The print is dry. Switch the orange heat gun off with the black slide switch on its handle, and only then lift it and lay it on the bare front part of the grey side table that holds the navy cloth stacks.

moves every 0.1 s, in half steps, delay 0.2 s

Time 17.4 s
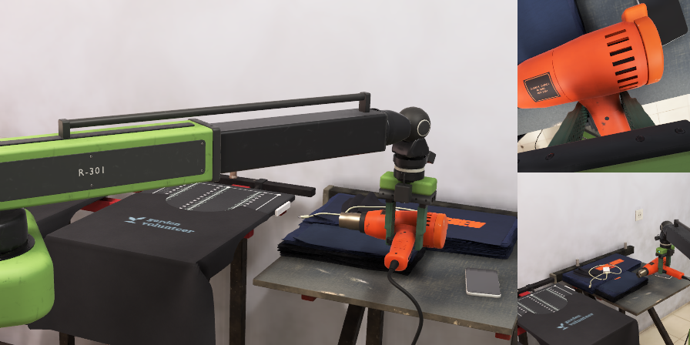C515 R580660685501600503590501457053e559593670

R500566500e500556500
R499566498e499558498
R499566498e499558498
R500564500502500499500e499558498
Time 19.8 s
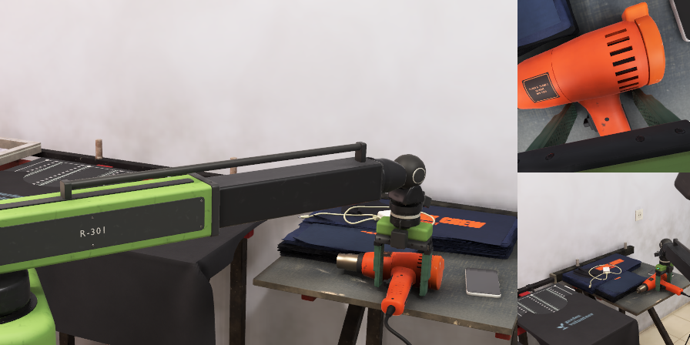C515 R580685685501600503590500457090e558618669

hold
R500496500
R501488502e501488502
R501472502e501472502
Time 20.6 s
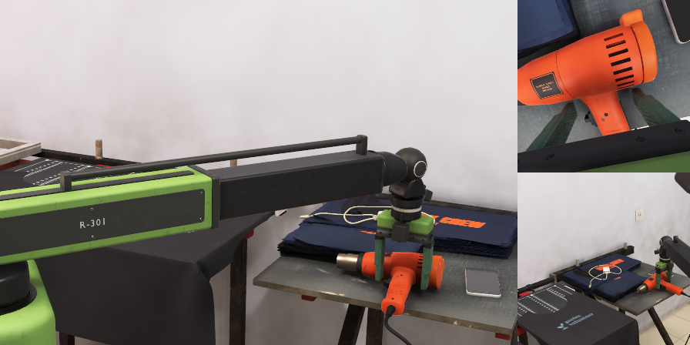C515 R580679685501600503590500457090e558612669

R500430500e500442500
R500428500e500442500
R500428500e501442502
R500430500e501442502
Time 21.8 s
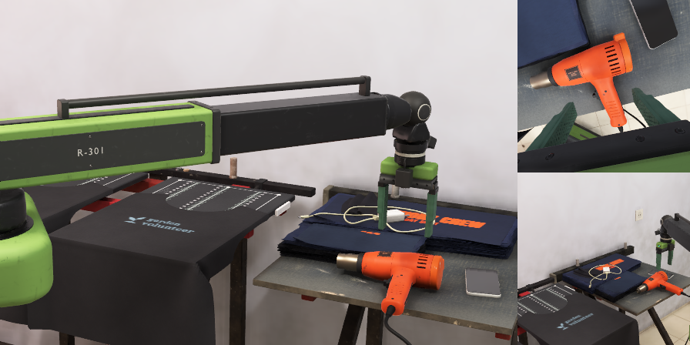C515 R580651685501600503590500457090e558585669

hold
hold
hold
hold
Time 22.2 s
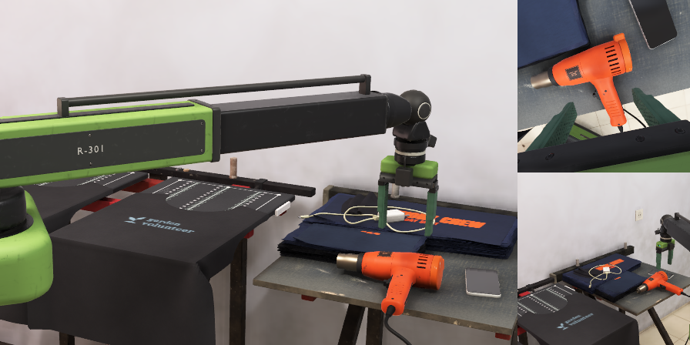C515 R580651685501600503590500457090e558584669

hold
hold
hold
hold
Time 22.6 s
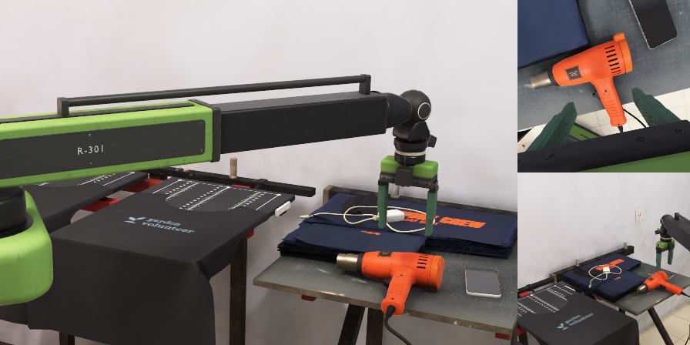C515 R580651685501600503590500457090e558584669

hold
hold
hold
hold
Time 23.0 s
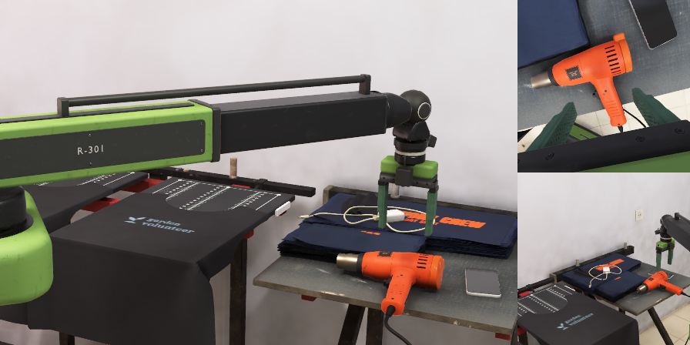C515 R580651685501600503590500457090e558584669

hold
hold
hold
hold
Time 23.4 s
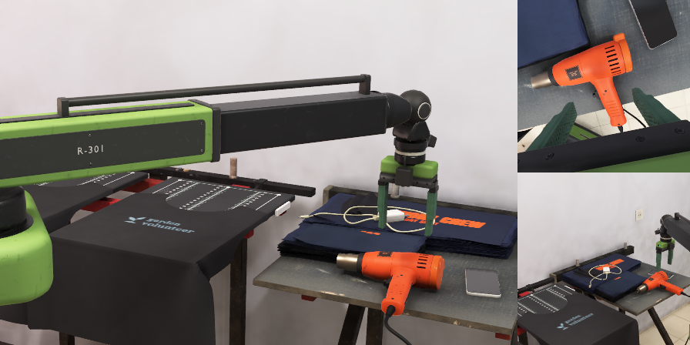C515 R580651685501600503590500457090e558584669

done
